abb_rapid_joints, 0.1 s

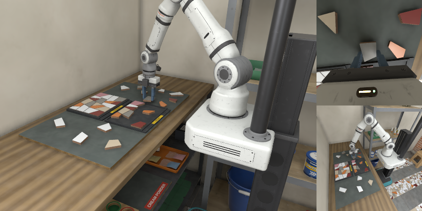R joints 21 41 113 0 26 71, 517 -172 39, 0 0 -100, -100 3 0, 43. Torso joints 591. Base. Camera -115 985 573, 41 -82 -40, -89 -46 4
MoveAbsJ [20.6,41.0,112.8,-0.3,26.1,71.4], vmax, fine, tool0;
g_MoveTo 42.8;
Set_torso [591.3];
Set_base [0.0,0.0,0.0];

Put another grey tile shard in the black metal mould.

MoveAbsJ [19.6,37.1,117.5,-0.3,25.4,71.8], vmax, fine, tool0;
g_MoveTo 35.0;
Set_base [0.1,0.0,0.0];
